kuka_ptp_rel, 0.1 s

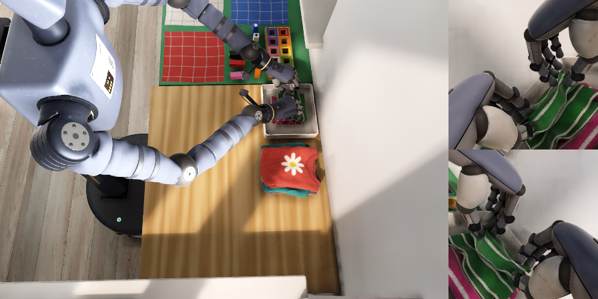R joints 42 1 -62 53 -10 -26 49, 670 79 821, 40 13 -91, 80 44 42, 9, tips 16 38 122, 21 62 125, 4 63 125, -13 63 122, -28 63 110. L joints 47 33 -77 62 -14 -2 82, 676 160 813, 37 -27 -89, -81 37 -45, 6, tips 16 -37 124, 22 -58 127, 3 -57 125, -13 -59 122, -29 -63 111. Torso joints 774. Base. Camera 403 -534 1985, 2 37 -93, 100 -3 1

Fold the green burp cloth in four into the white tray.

R: PTP_REL {A1 0.98, A2 0.04, A3 -0.88, A4 -0.43, A5 3.25, A6 -0.50, A7 -1.21}
R: GRIP(38.2)
L: PTP_REL {A1 2.58, A2 0.15, A3 -4.07, A4 -0.02, A5 2.14, A6 -0.37, A7 1.40}
L: GRIP(36.1)
L: SET_index({index_x -0.9, index_y -2.1, index_z 0.0})
L: SET_middle({middle_x 0.4, middle_y -3.0, middle_z -0.1})
L: SET_ring({ring_x 0.0, ring_y -0.9, ring_z -0.6})
